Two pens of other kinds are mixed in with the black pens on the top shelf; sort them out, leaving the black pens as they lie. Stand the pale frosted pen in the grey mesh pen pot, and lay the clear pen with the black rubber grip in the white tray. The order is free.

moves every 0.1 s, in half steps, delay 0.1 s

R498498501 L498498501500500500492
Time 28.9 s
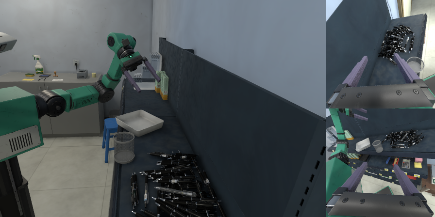C522 R397566360565550557542539418080e295572318 L489555443560561449421535449080e428581499

L497508487501504502500
L499522465500510508478
R496500499 L501534440500518515500
L502546422501524519487
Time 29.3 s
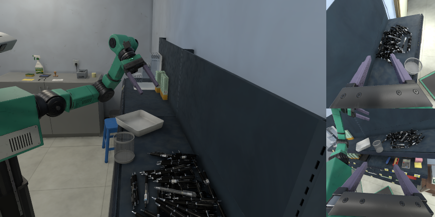C522 R397566361565550557542539418080e295571318 L489559438555564446417532454058e428580498

L502552412501526519500
L501554409499528520487
L500554411499528520500
L500554413499526520491
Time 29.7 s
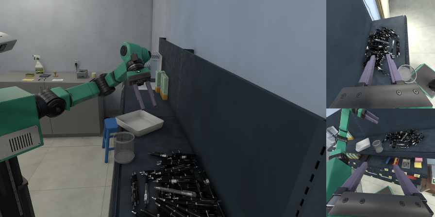C522 R397566360565550557542539418080e295572318 L490570419533572439406519472032e430573496

L500562419499524518500
L500572430498522516497
L498582444499518512500
L498592460498514508500
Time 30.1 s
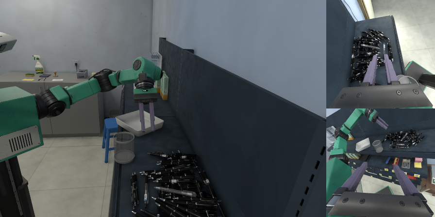C522 R397566360565550557542539418080e295572318 L491585402512575435401505488020e434565489

L496594476498510506500
L497592487499506504500
L496576491497504503500
L496554493498502501500
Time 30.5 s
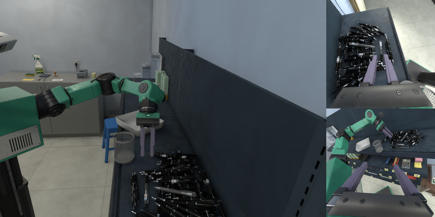C522 R397566360565550557542539418080e295572318 L491605397504576435400501495020e437567487

L497530495500502500500
L496512499
L498502501
Le502506499
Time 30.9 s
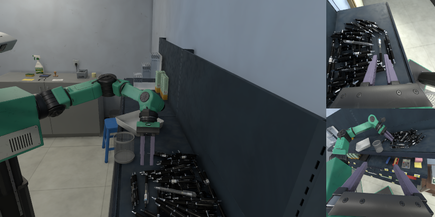C522 R397566360565550557542539418080e295572318 L491611396503576435400500496020e438569487

L498498501
hold
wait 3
L496496501
hold
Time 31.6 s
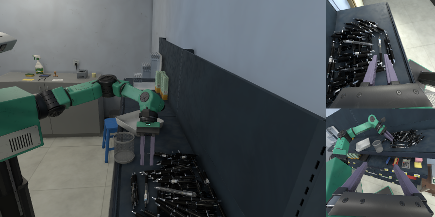C522 R397566360565550557542539418080e295572318 L491611396503576435400500496020e438570487

L496498501
hold
hold
L499516489
L500532477
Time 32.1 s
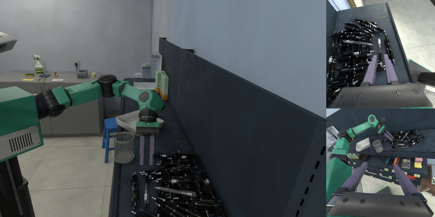C522 R397566360565550557542539418080e295572318 L490611396503576435400500496020e438570487

L501540471
L501540471
L500532477
L498524483
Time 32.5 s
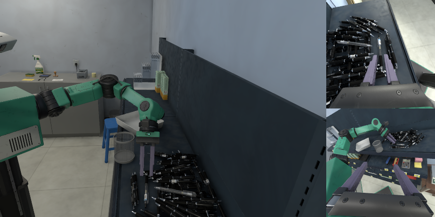C522 R397566360565550557542539418080e295572318 L491619390502576435400500496020e440569483

L498518485498500499500e505490487
L497514487
L498506493
hold
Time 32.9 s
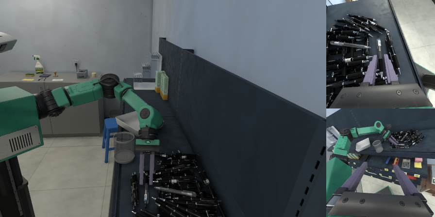C522 R397566360565550557542539418080e295572318 L491624387502575434400500496020e442568480

L498498501
L498498501500500500480
hold
hold
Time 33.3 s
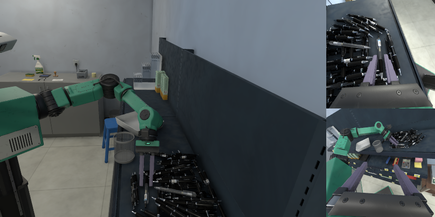C522 R397566360565550557542539418080e295572318 L491625386502575434400500496014e442568480

hold
L498496501
L498480501
L498462501
L498444506
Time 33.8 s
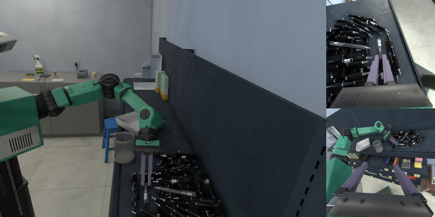C522 R397566360565550557542539418080e295572318 L491623386502575434400500496009e442568480

L498432508
L497428510
L496434509
L497460505
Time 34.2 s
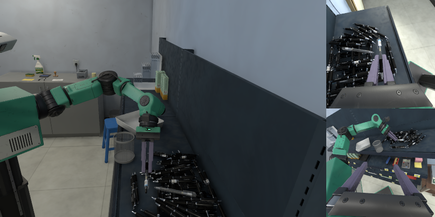C522 R397566360565550557542539418080e295572318 L491610388503575434400500496009e440564481

hold
hold
hold
L498498501
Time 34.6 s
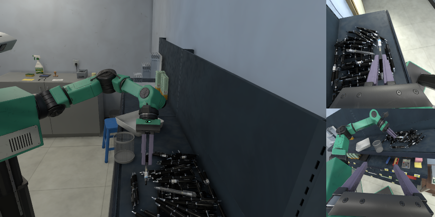C522 R397566360565550557542539418080e295572318 L491605388502575434400500496009e440563481

hold
L494492515501494498500
L492486539501486498500
L488476563498476499500
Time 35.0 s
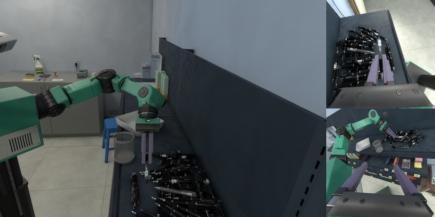C522 R397566360565550557542539418080e295572318 L491604390505575435400501493009e439563482

L482470584499468502500
L480468594500466500500
L479468596500464500500
L481472596501462502500e470600521
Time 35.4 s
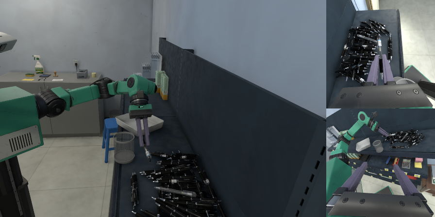C522 R397566361565550557542539418080e295572318 L488598408521574436405501470009e431577496

L482476599503462503500e473576509
L481480603504460501500
L479484604502460501500
L478492608502462501500
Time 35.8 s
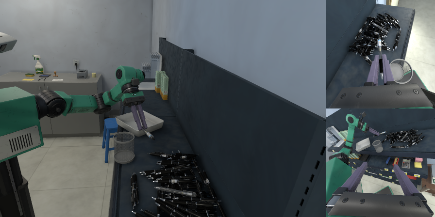C522 R397566360565550557542539418080e295572318 L484593430539573444417501444009e424598498

L477498612502462501500
L477506612501460502500e451532512
L477512612501462502500e436518523
L475518611502464501500e425514526
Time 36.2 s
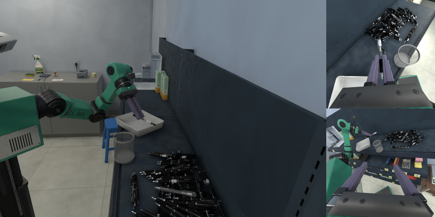C522 R397566360565550557542539418080e295572318 L480593453553573456437500423009e416609499

L475524611502464501500e415512523
L476530609502464501500e411508518
L476532609500466500500e418516505
L475534605500466500500
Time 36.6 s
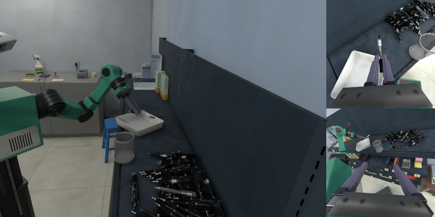C522 R397566360565550557542539418080e295572318 L475599477562573472459500409009e398612503

L478536600502468501500
L482532584502472501500
L486524562500480500500
L490514539500488500500
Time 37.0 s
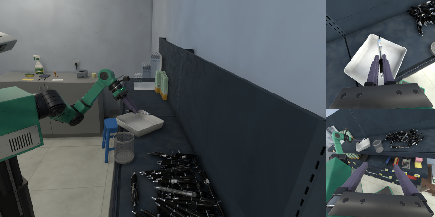C522 R397566361565550557542539418080e295571318 L471607497567573486480499402009e386618501

L494504517
L497500503502498501500
hold
hold
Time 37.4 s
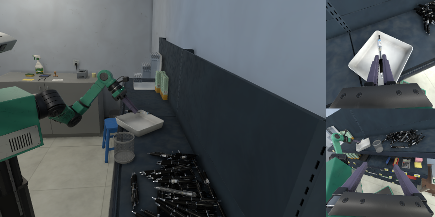C522 R397566361565550557542539418080e295572318 L470608500568573489483500401009e383618500

L500498500
hold
L500510500
L501528498
L501540498
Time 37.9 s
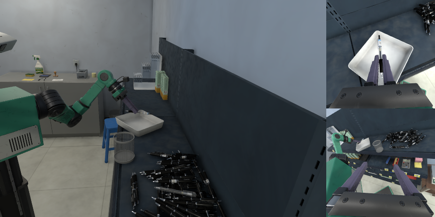C522 R397566360565550557542539418080e295572318 L471609500568573489483500401009e383619500

L502550499
L502550499
L502540499
L500528500
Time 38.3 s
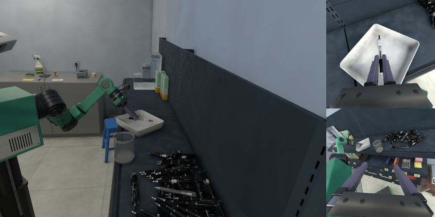C522 R397566360565550557542539418080e295572318 L471619500568573489483500401009e379623495

L500522500
L500514500
L498506499
L498500499500500500515
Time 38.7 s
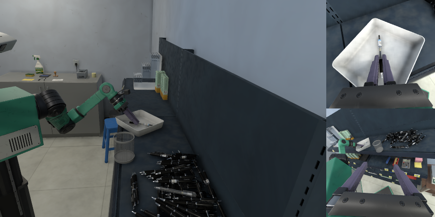C522 R397566360565550557542539418080e295571318 L472624500568573489483500401009e377625493

hold
hold
hold
hold
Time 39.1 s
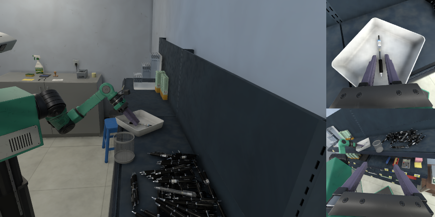C522 R397566360565550557542539418080e295572318 L472624500568573489483500401024e377625493

hold
hold
hold
L500500500
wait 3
L489476501
L476450504
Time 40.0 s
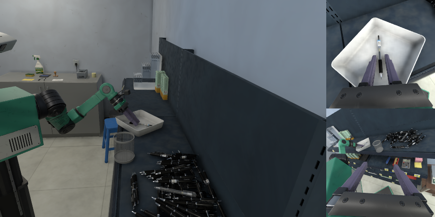C522 R397566360565550557542539418080e295572318 L472624500568573489483500401024e377625493

L470434505499500502500
L466424505499500502497
L464412505e504452538
L464406497e506446541
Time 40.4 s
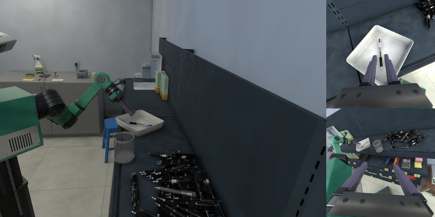C522 R397566360565550557542539418080e295572318 L465609501567573489483500401021e378620498

L478416465e520454534
L497438431499502498500
L518468408
L529490396499502498500
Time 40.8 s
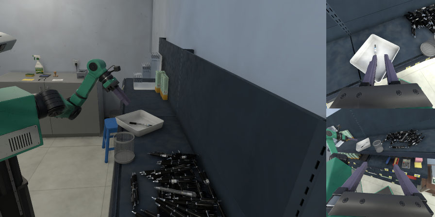C522 R396566361565550557542539418080e295572318 L462593492568572488483500401021e382611505

L532500393499502496500
L532502393
L532502393
L532502395497502495500
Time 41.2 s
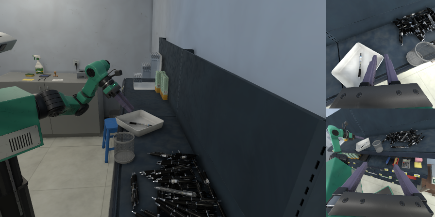C522 R397566360565550557542539418080e295572318 L469594468569572488483500402021e391606507

L532504393
L532502393e589450492
L534502393499502496500e594444479
L534500393e592442470
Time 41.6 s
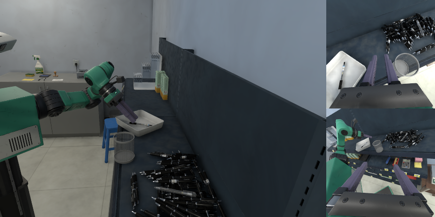C522 R397566360565550557542539418080e295572318 L476594445570570487482500402021e408595508

L532500395497502495500
L532500395
L532500395499502496500
L532500395499502496500
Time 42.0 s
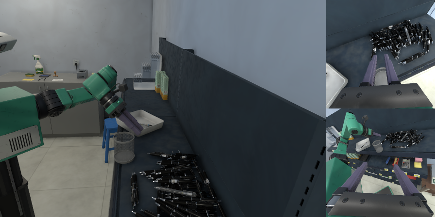C522 R397566360565550557542539418080e295572318 L484595422571569487481500402021e428580499

L532502393497502495500e552422421
L532502393497502495500
L534502395
L535510399499502496500e525446405
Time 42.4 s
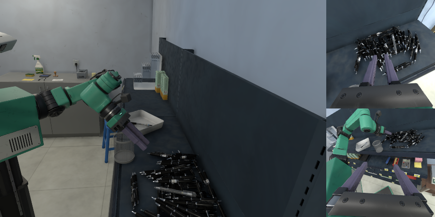C522 R397566360565550557542539418080e295572318 L491596399573567486481500402021e440563481

L537528413497504495500e515456413
L541542430497504495500
L533544459497502495500
L522538485
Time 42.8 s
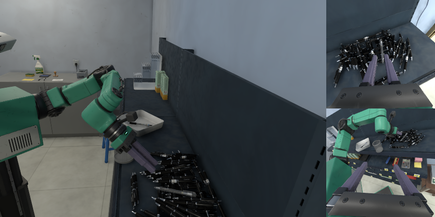C522 R397566360565550557542539418080e295572318 L499604381574566485480500402021e444554462

L513522499
L505506503
L499500504
hold
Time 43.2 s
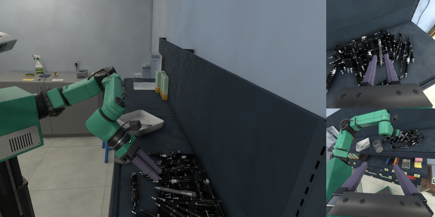C522 R397566360565550557542539418080e295572318 L501608380575565484480500402021e445555459

hold
hold
hold
hold
hold
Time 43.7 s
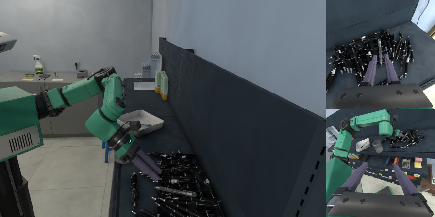C522 R397566360565550557542539418080e295572318 L501608379575565484480500402021e445555459

L497498503
hold
L499498504
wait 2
L513514499
L526528496
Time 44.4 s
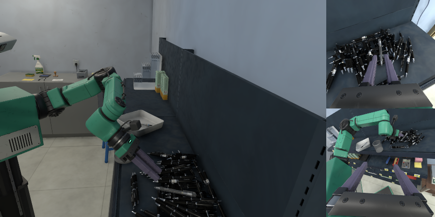C522 R397566360565550557542539418080e295572318 L501608380575565484480500402021e445555459

L532534496501502498500
L530534495
L524528496e503504482
L519520499e500498484
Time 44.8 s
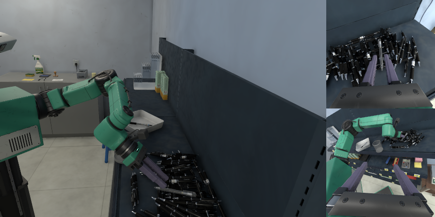C522 R397566360565550557542539418080e295572318 L508615379575564484479500402021e446558456

L515512500
L513510499
L508506500
hold
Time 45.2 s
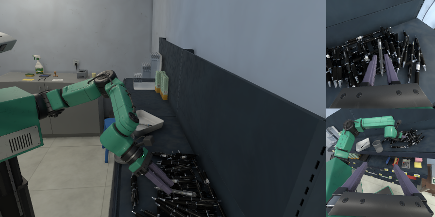C522 R397566360565550557542539418080e295572318 L512619378575564484479500402021e447558453

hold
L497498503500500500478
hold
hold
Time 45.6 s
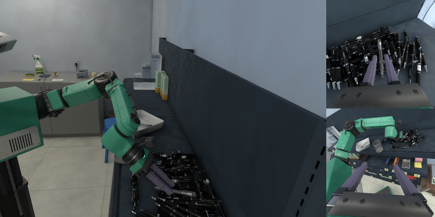C522 R397566360565550557542539418080e295572318 L512619378575564484479500402020e447558453

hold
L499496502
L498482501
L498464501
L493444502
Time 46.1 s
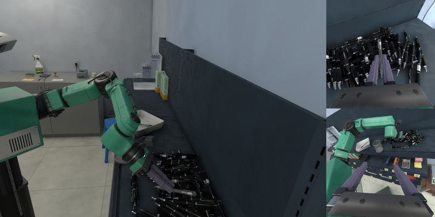C522 R397566360565550557542539418080e295572318 L512618378575564484479500402009e447558454

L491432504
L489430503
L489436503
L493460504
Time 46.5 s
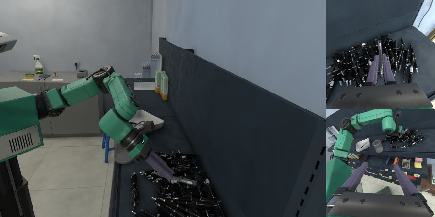C522 R397566360565550557542539418080e295572318 L511605378575564484479500402011e444554456

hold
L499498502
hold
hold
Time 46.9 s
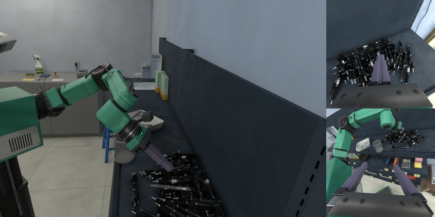C522 R397566360565550557542539418080e295572318 L510600378575564484479500402000e444552456

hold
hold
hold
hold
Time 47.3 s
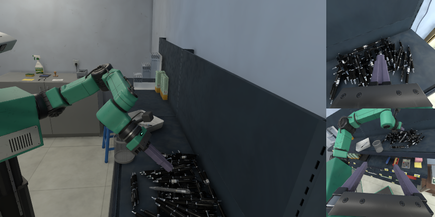C522 R397566360565550557542539418080e295572318 L510600378575564484479500402000e444552456

hold
L486510507500502500510
L470522511500502500515
L459530514500502500500
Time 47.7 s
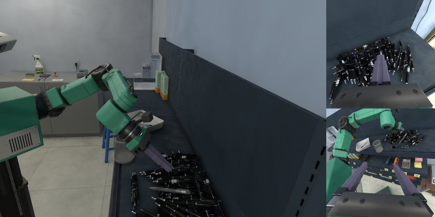C522 R397566360565550557542539418080e295572318 L509601378575564483478500402000e444552457

L453534515500504500505
L460530512
L470522511
L484512506
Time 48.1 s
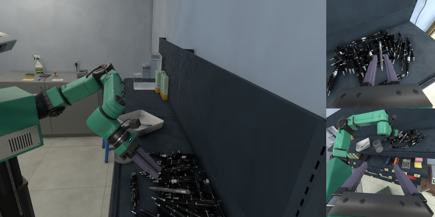C522 R397566360565550557542539418080e295572318 L500608381575564482476500403020e443553461

L493504502
hold
hold
hold
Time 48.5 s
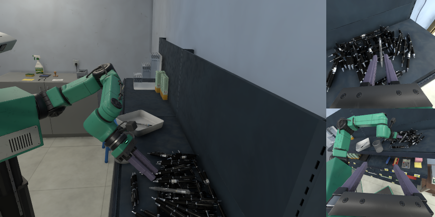C522 R397566360565550557542539418080e295572318 L498610382575564482476500403020e443553462

L509514498499502502500
L520530495
L524536494500502500500
L524532494
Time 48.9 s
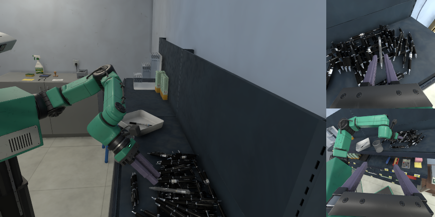C522 R397566360565550557542539418080e295572318 L501614381574565481475500403020e444554460

L520524495498502499500
L515518498
L513514499
L513512499
